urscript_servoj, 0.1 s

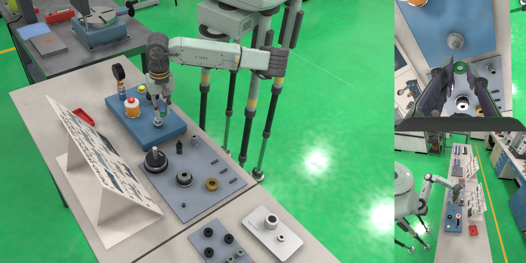R joints -77 112 68 119 60 97 -110, 590 70 138, 0 1 -100, -87 48 0, 23. Torso joints 617. Base. Camera 1191 740 908, -55 -46 -70, -66 75 2
servoj([-1.3447, 1.9544, 1.1870, 2.0848, 1.0556, 1.6953, -1.9113])
rq_move(206)
set_torso([0.617])
set_base([0.000, 0.000, 0.0000])

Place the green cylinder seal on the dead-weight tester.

servoj([-1.2973, 1.9685, 1.2142, 2.1326, 1.0428, 1.6394, -2.0170])
rq_move(222)
set_base([0.000, 0.000, 0.0001])
